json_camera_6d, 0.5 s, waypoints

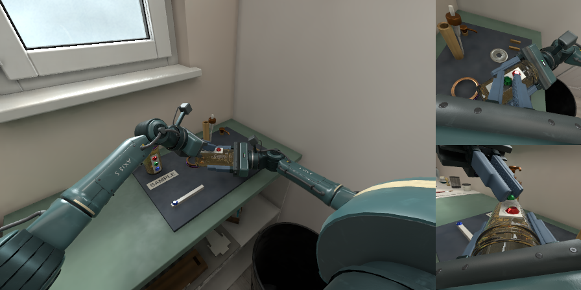R -20 45 640, -100 -3 8, 7 -80 60, 65. L -28 3 605, 61 15 78, 66 44 -61, 16. Base. Head -31 36. Camera 501, 0 -81 -59
{"right": {"position": [-0.020, 0.045, 0.640], "rotation": [-0.041, -0.605, -0.795, 0.071, -0.796, 0.601], "gripper": 0.065}, "left": {"position": [-0.028, 0.003, 0.605], "rotation": [0.432, -0.885, -0.172, 0.661, 0.440, -0.608], "gripper": 0.016}, "base": [0.000, 0.000, 0.000], "head": [-0.540, 0.626]}

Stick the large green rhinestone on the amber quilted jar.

{"right": {"position": [-0.020, 0.044, 0.640], "rotation": [-0.041, -0.604, -0.796, 0.071, -0.796, 0.601], "gripper": 0.058}, "left": {"position": [-0.026, 0.007, 0.609], "rotation": [0.433, -0.885, -0.171, 0.661, 0.441, -0.607], "gripper": 0.031}, "base": [0.000, 0.000, 0.000], "head": [-0.540, 0.626]}
